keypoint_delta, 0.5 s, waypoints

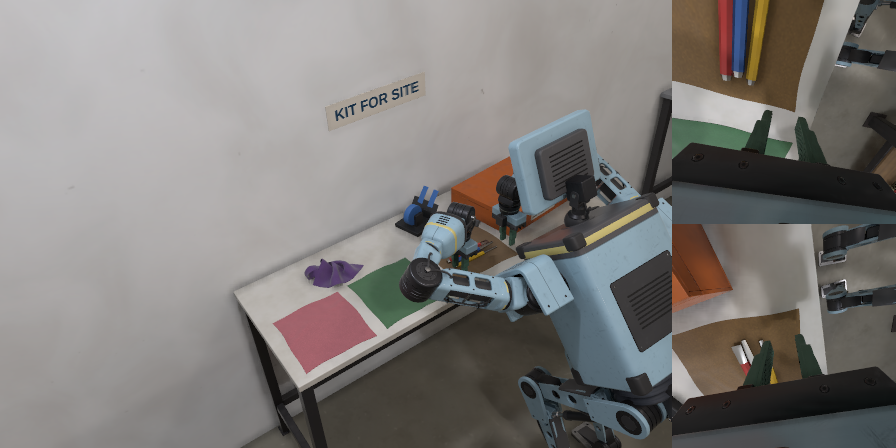R 450 1151 1471, 0 100 -1, 50 0 -87, 31. L 263 1152 1352, -1 100 0, 51 0 -86, 33. Base. Camera 1213, -7 56 82, 99 13 0

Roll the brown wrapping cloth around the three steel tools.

R508523491502500501502499501 L516522501499501503499500503 B500500500
